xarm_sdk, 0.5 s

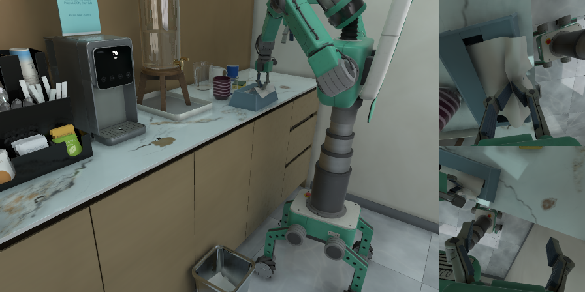R 374 -276 1138, 0 0 -100, 0 -100 0, 116. L 412 -57 936, 0 0 -100, -100 9 0, 3. Camera -145 1433 1334, 43 -80 -42, -88 -48 2
right.set_servo_cartesian([373.6, -275.8, 1137.9, -180.0, 0.1, 0.0])
right.set_gripper_position(850)
left.set_servo_cartesian([412.3, -56.7, 936.3, 179.9, 0.2, -95.0])
left.set_gripper_position(19)

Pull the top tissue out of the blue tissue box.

right.set_servo_cartesian([373.7, -275.7, 1137.9, -180.0, 0.0, 0.0])
left.set_servo_cartesian([407.6, -52.1, 1002.6, 179.8, 0.2, -95.0])
left.set_gripper_position(1)
